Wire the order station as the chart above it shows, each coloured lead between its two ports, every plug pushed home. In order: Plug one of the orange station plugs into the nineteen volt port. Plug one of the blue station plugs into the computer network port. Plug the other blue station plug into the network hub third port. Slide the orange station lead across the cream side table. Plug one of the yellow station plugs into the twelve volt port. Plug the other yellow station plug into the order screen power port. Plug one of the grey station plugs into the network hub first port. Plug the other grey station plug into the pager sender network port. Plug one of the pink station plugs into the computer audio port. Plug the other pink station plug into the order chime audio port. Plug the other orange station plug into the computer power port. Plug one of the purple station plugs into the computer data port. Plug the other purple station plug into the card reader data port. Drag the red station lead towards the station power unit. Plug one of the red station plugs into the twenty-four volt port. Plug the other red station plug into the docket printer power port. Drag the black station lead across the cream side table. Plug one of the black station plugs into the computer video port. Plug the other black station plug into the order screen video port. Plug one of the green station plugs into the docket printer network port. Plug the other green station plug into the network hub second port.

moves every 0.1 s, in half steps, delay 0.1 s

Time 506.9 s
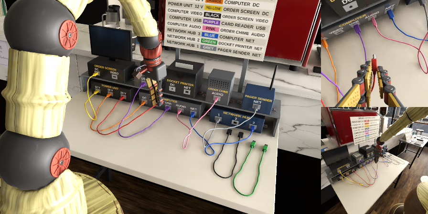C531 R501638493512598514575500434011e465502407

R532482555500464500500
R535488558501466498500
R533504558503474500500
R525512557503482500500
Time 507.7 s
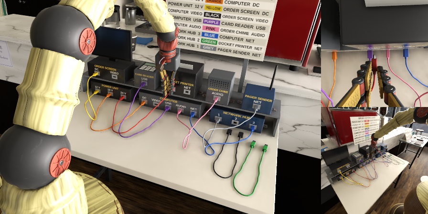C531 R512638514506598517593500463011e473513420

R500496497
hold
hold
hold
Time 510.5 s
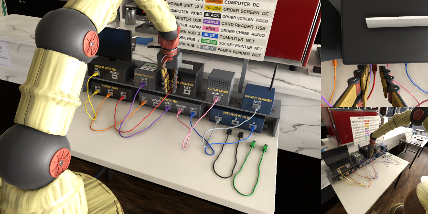C531 R514638520507598517593500463022e474516423

R500472484
R508460465
R521458440499502502500
R535466417499502502508
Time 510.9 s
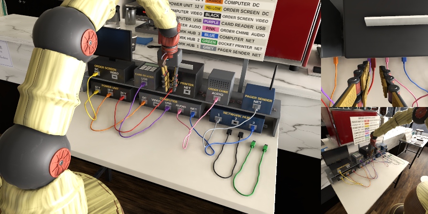C531 R514634517507598517593500463022e474513419

R545480405496502502500
R550494401
R552498403493502502500
R550498401493502502500
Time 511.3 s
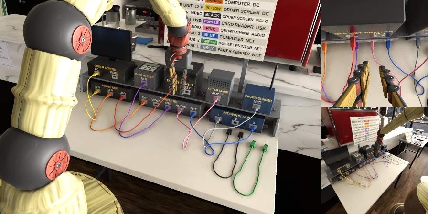C531 R522629499506599516593501462022e476505409

R552496400492502504500
R552496400493502502500
R553496401493502502500
R552498400493502502500
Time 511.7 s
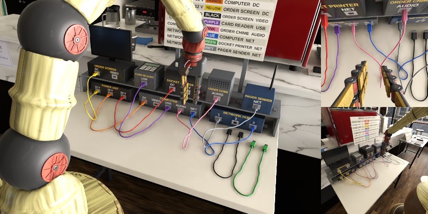C531 R533629479504599512592501461030e480501399

R552498400490502502500
R552500400490502502500
R553498401493502502500
R551508404493502502500
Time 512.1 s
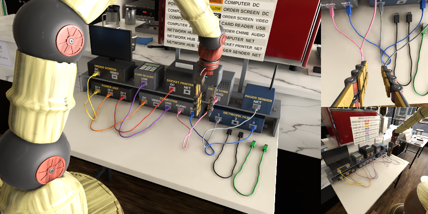C531 R543630460502600507592501460030e484498391

R545524410493502502500
R536552431493502502500
R524578455494502501500
R512594476494502501500
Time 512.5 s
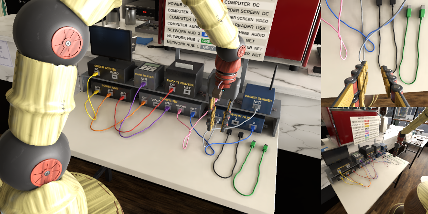C531 R553635442500600504591502458030e490499386

R503590490496500499500
R498574496496500499500
R497552497
R498528499
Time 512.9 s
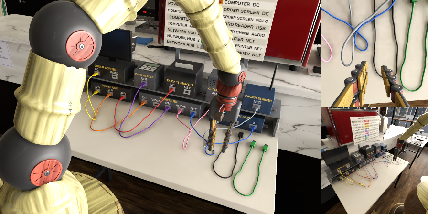C531 R554653439499600500591501458030e498508392

R498510499
hold
hold
hold
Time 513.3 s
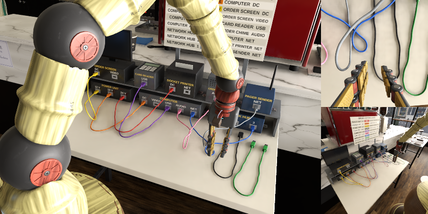C531 R554657439500600500591500458030e500510393

hold
R500498497500500500484
hold
hold
R498496499
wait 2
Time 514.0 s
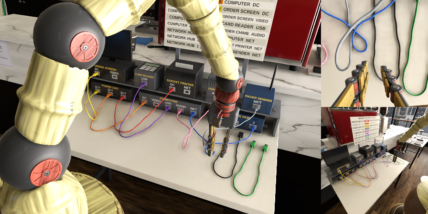C531 R554658439500600500591500458025e500510393

hold
hold
R500500497
R498512499500498500500
R497528497500494500500
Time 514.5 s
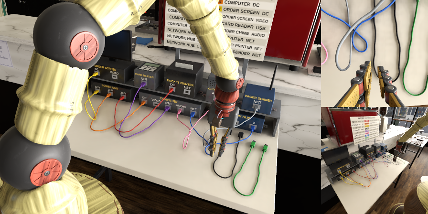C531 R554658439500600500591500458014e500510393

R496542499500492500500
R498546499500492500500
R498536499
R498524496
